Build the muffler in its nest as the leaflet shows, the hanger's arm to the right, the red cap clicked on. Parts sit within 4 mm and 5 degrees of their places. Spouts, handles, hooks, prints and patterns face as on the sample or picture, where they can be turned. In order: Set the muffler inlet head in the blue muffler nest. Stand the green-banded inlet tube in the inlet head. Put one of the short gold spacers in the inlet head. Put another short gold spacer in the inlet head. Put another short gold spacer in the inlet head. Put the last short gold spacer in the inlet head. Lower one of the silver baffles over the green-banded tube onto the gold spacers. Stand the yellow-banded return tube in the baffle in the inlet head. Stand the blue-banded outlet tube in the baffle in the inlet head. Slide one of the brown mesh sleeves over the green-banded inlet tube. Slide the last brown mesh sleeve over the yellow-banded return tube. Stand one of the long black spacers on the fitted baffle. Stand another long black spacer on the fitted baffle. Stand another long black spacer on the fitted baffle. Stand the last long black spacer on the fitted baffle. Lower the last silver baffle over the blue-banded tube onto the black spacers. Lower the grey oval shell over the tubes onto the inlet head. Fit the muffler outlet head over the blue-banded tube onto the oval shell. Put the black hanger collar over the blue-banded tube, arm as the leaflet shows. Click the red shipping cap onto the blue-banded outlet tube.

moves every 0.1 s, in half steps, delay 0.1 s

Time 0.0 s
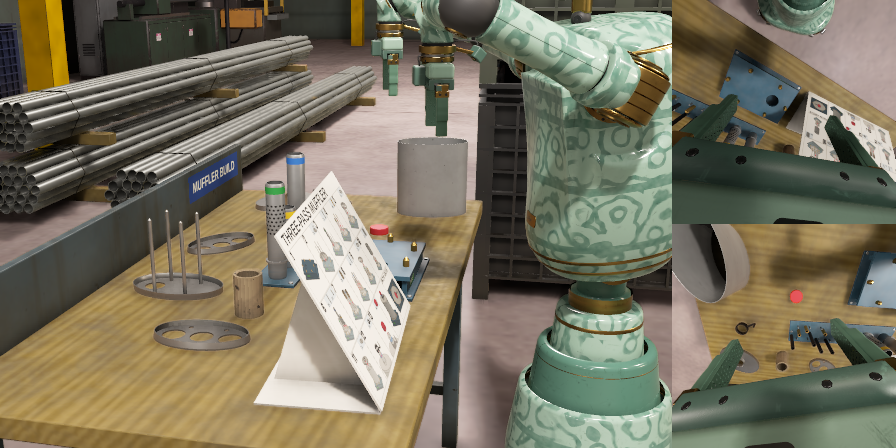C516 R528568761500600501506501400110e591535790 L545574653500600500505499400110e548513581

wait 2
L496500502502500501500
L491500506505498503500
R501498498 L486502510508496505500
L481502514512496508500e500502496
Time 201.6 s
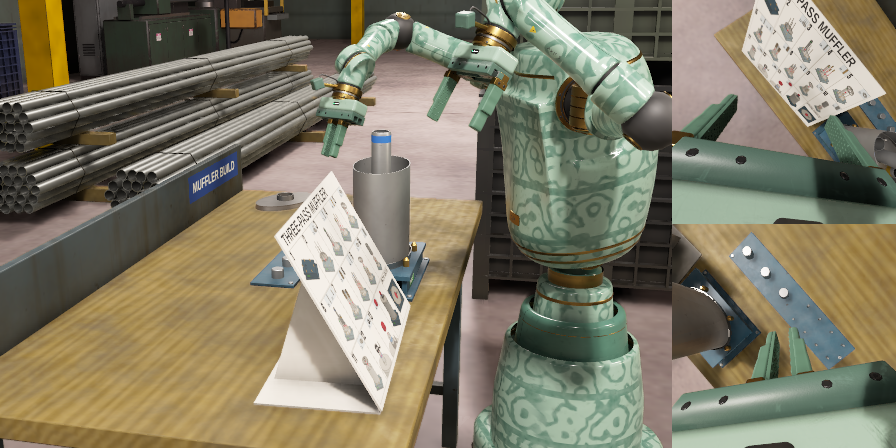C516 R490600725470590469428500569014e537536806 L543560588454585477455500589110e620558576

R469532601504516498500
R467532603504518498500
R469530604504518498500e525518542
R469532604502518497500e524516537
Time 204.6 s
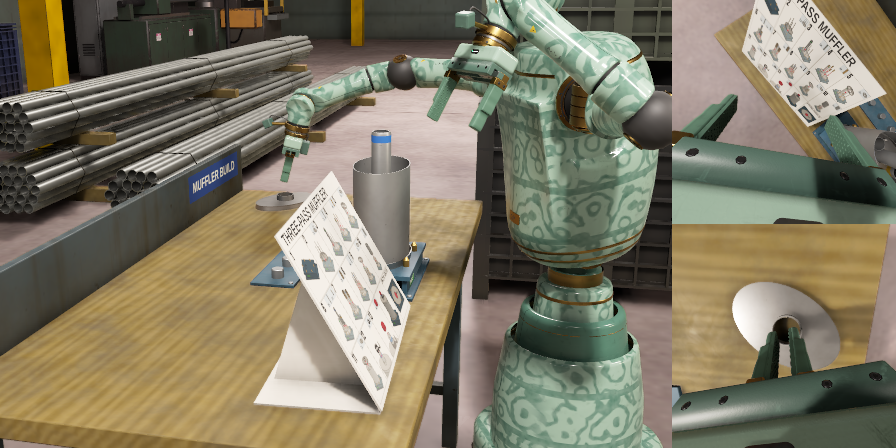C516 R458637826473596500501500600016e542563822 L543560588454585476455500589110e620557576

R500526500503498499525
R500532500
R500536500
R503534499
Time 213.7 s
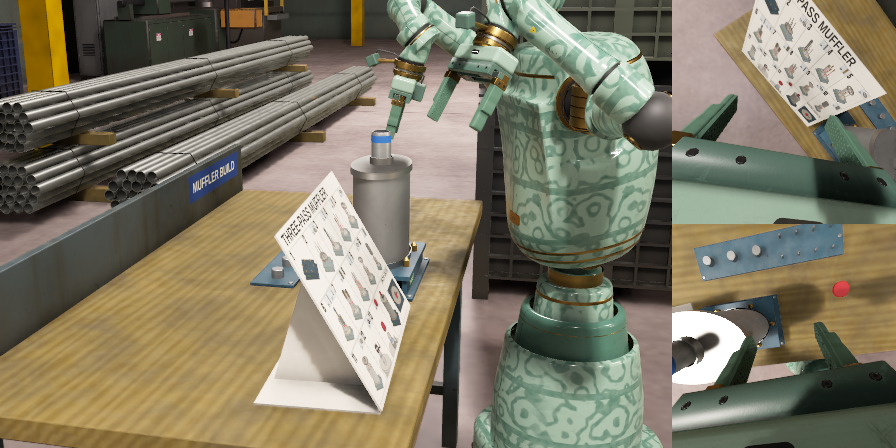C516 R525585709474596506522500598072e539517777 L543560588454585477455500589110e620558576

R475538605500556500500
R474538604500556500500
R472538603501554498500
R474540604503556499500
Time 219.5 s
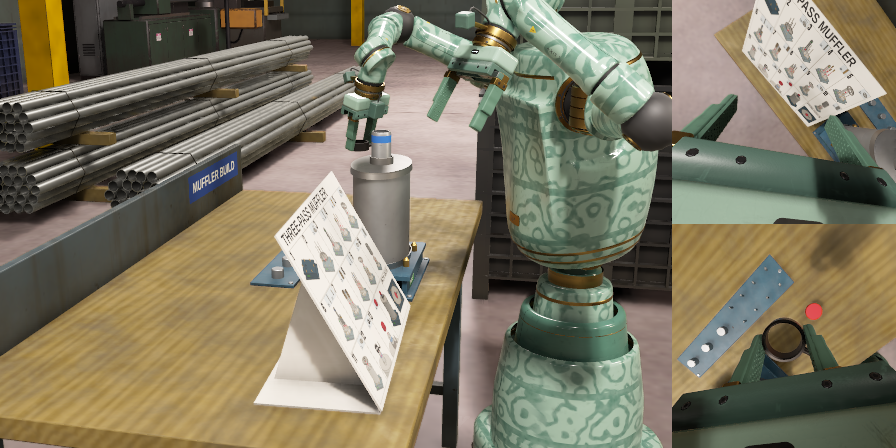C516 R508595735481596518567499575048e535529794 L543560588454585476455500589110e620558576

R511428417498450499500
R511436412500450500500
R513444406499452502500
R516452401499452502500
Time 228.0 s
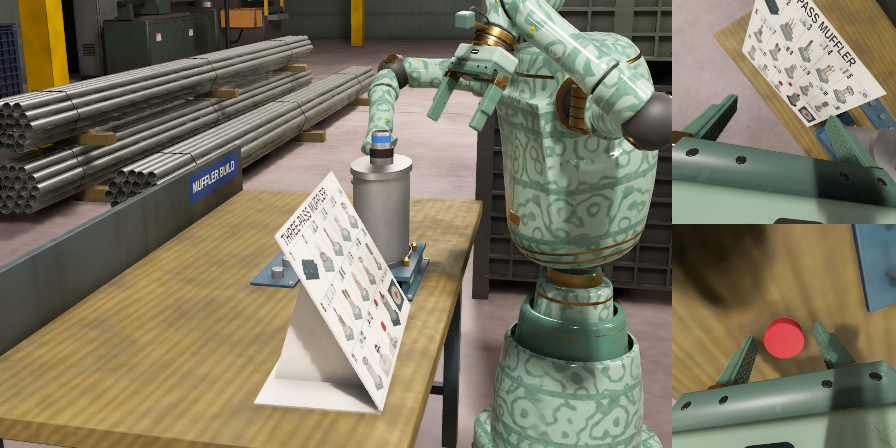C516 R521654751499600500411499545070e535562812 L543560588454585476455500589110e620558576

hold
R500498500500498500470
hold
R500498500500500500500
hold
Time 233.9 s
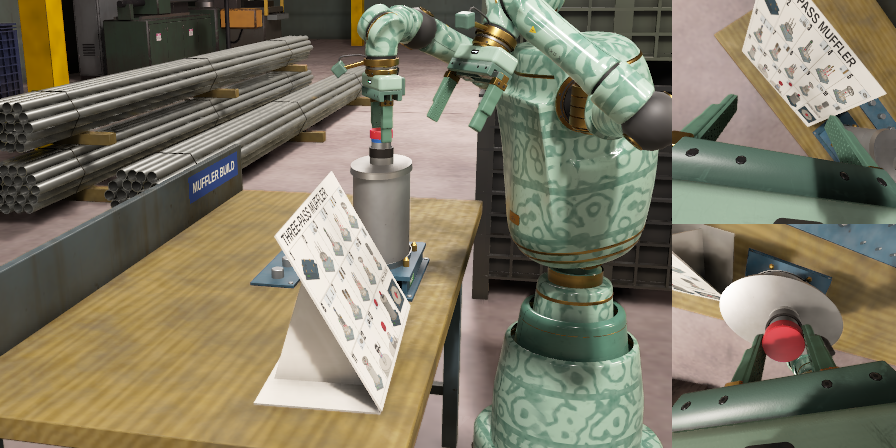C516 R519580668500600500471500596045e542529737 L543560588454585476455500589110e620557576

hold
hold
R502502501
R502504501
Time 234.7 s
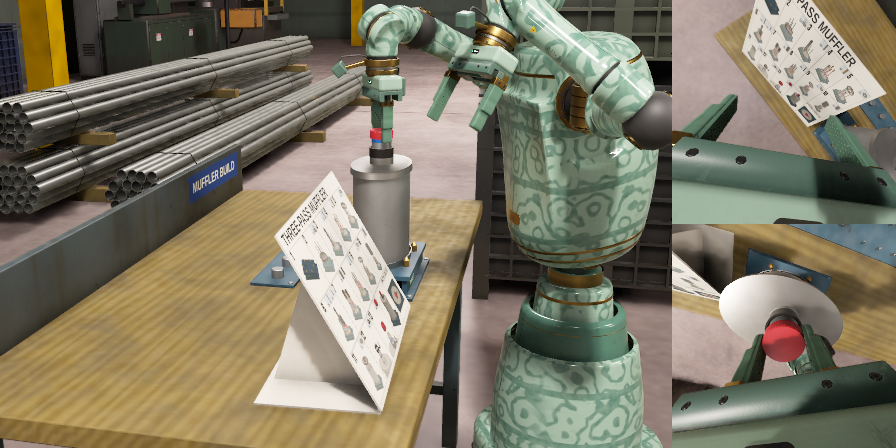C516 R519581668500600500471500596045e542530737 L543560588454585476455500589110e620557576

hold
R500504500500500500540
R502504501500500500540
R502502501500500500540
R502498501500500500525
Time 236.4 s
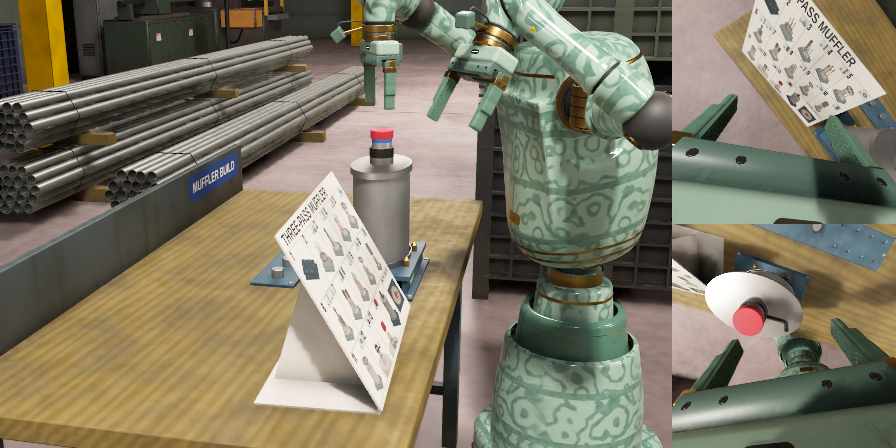C516 R518564684499600500471500596110e542518753 L543560588454585477455500589110e620557576

R498478577
R498488570
R496494576
R497496590
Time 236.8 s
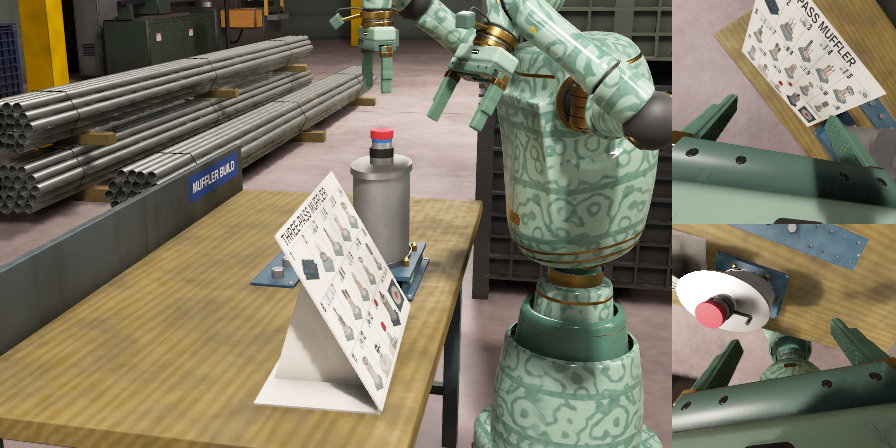C516 R518559701500600500472500596110e541514769 L543560588454585477455500589110e620557576

R495498604
R497502605
R497508590
R497512564
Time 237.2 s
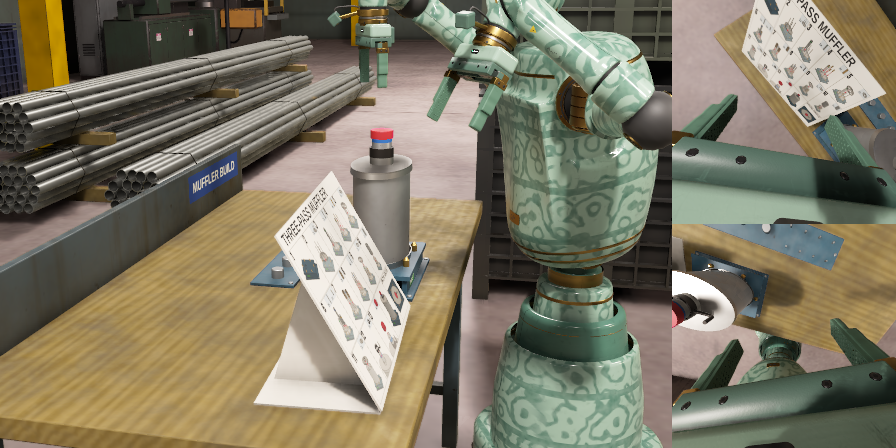C516 R516559722500600500472500596110e543515789 L543560588454585477455500590110e620557576

R500510538
hold
hold
R500500500
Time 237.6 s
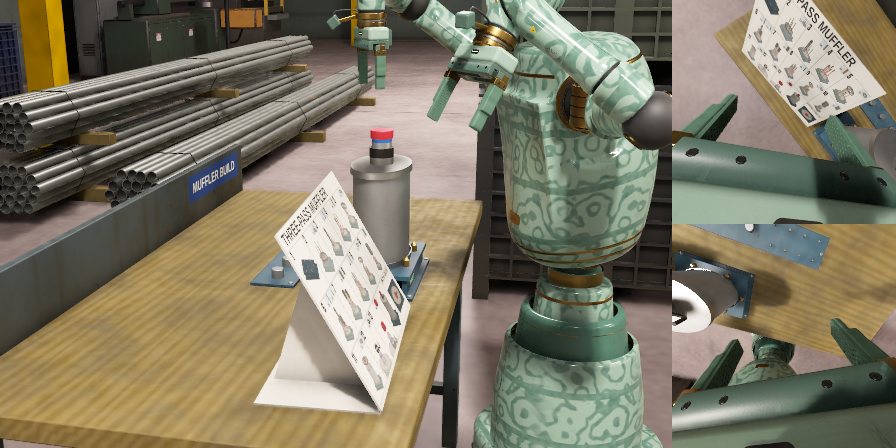C516 R516561731500600500472500596110e544516797 L543560588454585476455500589110e620557576

hold
hold
hold
hold
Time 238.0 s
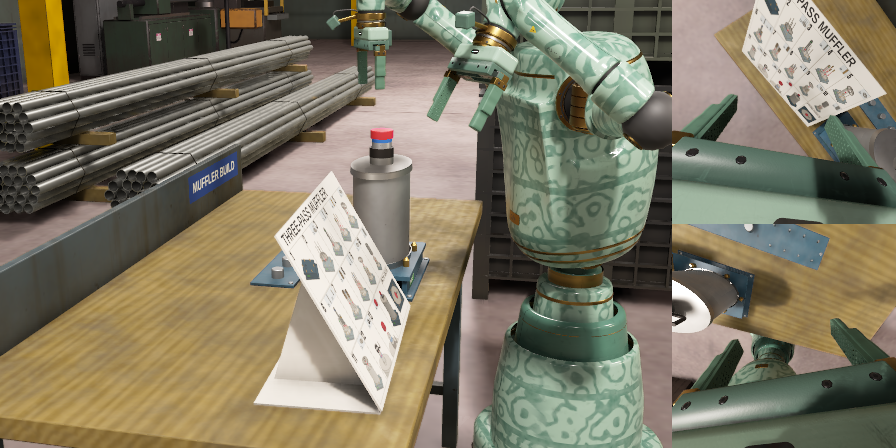C516 R516561731500600500472500596110e544516797 L543560588454585476455500589110e620557576

hold
hold
hold
hold
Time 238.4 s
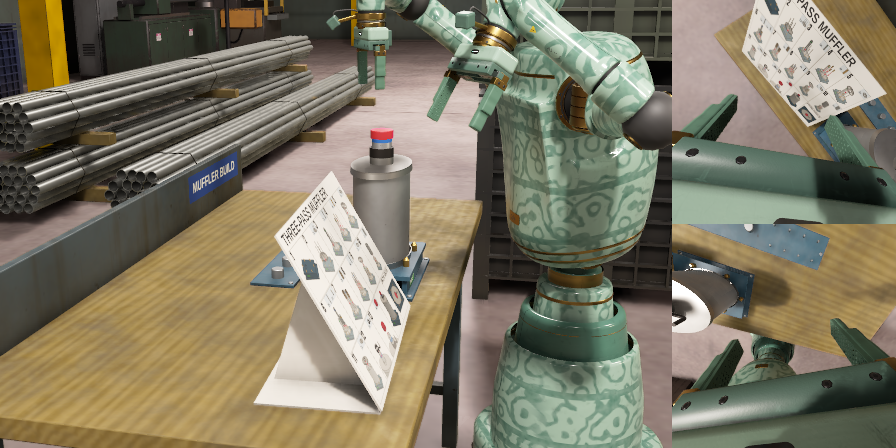C516 R516561731500600500472500596110e544516797 L543560588454585476455500589110e620557576

hold
hold
hold
hold
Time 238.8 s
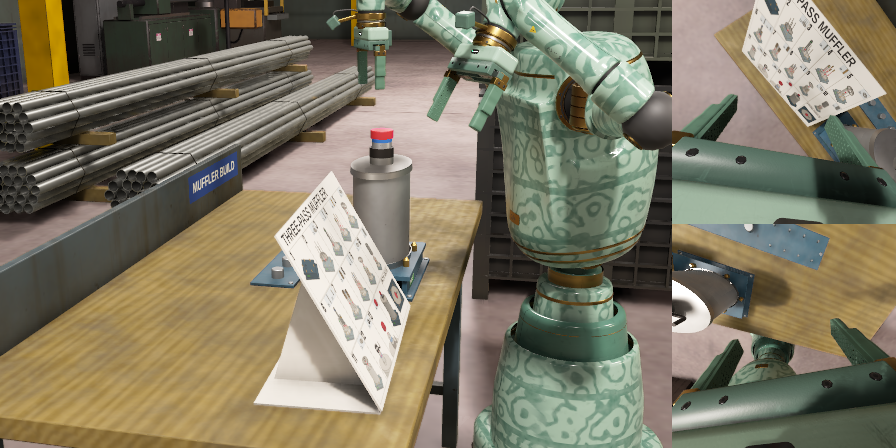C516 R516561731500600500472500596110e544516797 L543560588454585476455500589110e620557576

done
